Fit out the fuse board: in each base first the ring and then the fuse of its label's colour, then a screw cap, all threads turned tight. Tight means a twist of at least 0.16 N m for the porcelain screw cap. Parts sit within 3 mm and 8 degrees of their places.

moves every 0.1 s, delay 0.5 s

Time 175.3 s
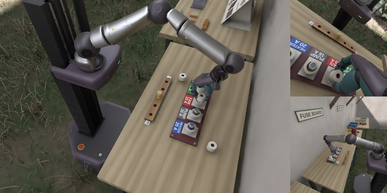C552 R567693398517598490415520549029t516525624i524569626m506569625r490543556l478541551e516616444

hold
Rt501519495i498488497
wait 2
R499498500500496500500t500509498i499494499m500495499
R499497500500491500500t501500500i501500500m500499500
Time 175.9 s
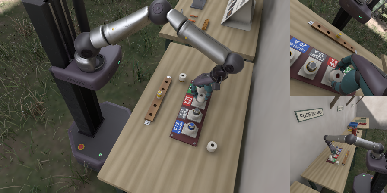C552 R567693398517598490415520549029t516525624i524569626m506569625r490543556l478541551e516616445

R498498499500479500500t500498500i500502500m500502500
R498498499500467500500t500496500i500504500m500504500
R498499497500450500500t499494500i499506500m500507500r500499502l500499501
R499499497500437500500t498494500r501496503l500498505e492492528
R499499497500427500500t499497500i500502500r500499505l500499504
R499499497500423500500t499500500r500499504
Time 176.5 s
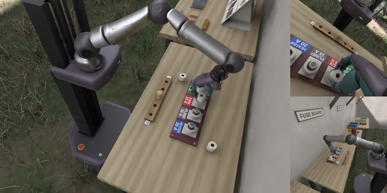C552 R567692398518598490414520547031t516524624i524570626m506569626r490543556l478541551e516616445

R499499498500421500500m501500500r500501505l501499504
R500499498499421500500l501499504
R500499498499421500500r500501503
R501499499499421500500r500500502l500500502
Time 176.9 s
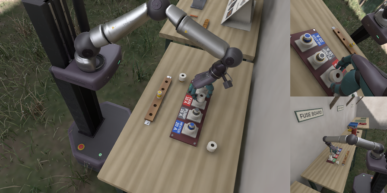C552 R567692398520598499402521505043t516518624i524576626m506575626r490541557l478540552e515615450

R501499499499421500500
R501499500499421500500r500499501
R500499500499421499500r500499501
R500499501499421499500
